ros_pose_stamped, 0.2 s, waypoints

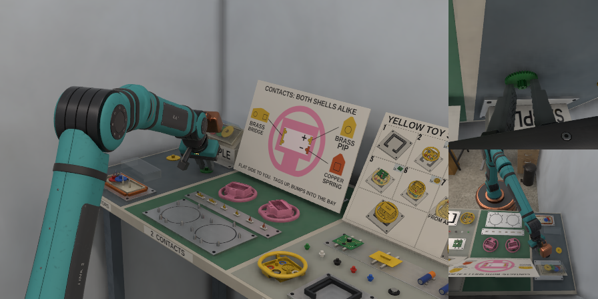R 813 587 819, 50 38 -78, -61 79 0, 20. Camera -145 -917 1513, 53 78 -34, 83 -56 1
pose: {position: {x: 0.8134, y: 0.5865, z: 0.8185}, orientation: {x: -0.307, y: 0.891, z: 0.107, w: 0.316}}
gripper: {position: 0.0197}

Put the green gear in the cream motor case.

pose: {position: {x: 0.8135, y: 0.5867, z: 0.8167}, orientation: {x: -0.307, y: 0.892, z: 0.106, w: 0.314}}
gripper: {position: 0.0000}
